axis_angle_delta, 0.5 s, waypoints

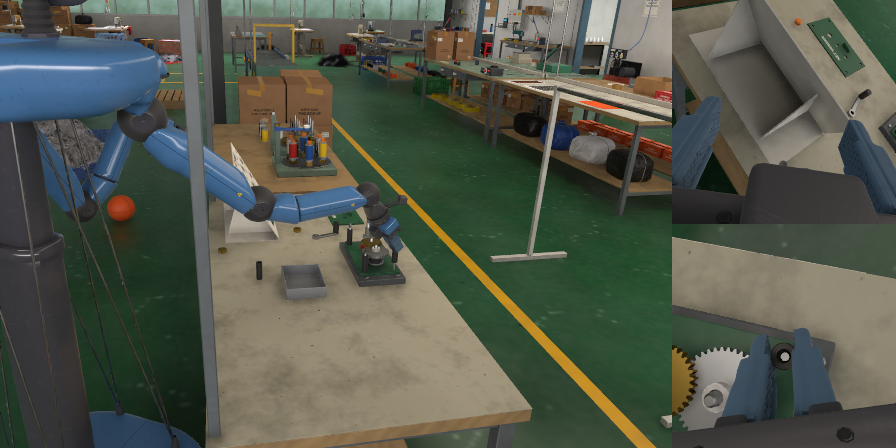R 553 -746 914, 44 -33 -84, -60 -80 0, 18. L 581 5 1158, 77 -33 -54, -22 -94 25, 94. Base. Camera -1026 -1068 1621, 88 29 -37, 32 -95 3

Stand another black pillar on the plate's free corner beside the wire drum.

right position: 0.0 0.0 -2.8; rotation: -0.71 -0.62 -0.33 0.1; gripper: 0.0
left position: 0.0 0.0 0.0
base: 0.0 0.0 0.0
